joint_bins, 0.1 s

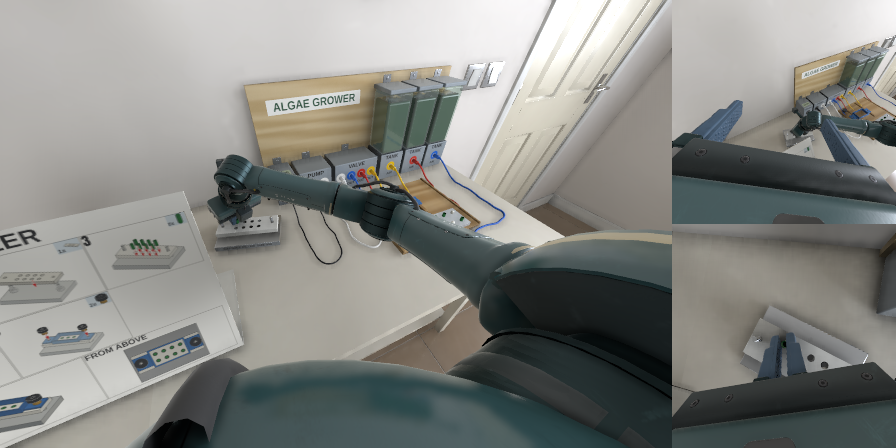R joints 68 8 -67 67 -134 72 33, 634 9 916, 47 19 -86, 36 -93 0, 9. L joints 98 54 -35 123 -97 86 23, 413 173 1360, 82 -46 -35, -56 -79 -26, 110. Torso joints 396. Base. Head -26 43. Camera 103 -36 1328, 65 -32 -69, -44 -90 0

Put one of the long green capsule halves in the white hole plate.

128 128 128 128 128 128 128 20 128 128 128 128 128 128 128 255 128 128 128 128 128 128
